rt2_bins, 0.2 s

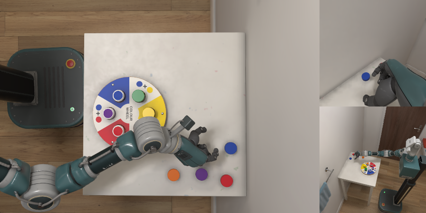R 704 -245 92, 54 29 -79, 46 -89 0, 35, tips 15 13 124, 15 81 125, 7 43 74, -10 40 66, -21 39 59. Camera 589 -172 1052, -2 3 -100, 100 -4 -3

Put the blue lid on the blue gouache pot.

0 156 114 121 129 126 117 164 128 128 128 128 128 128 128 128 128 128 128 128 128 128 128
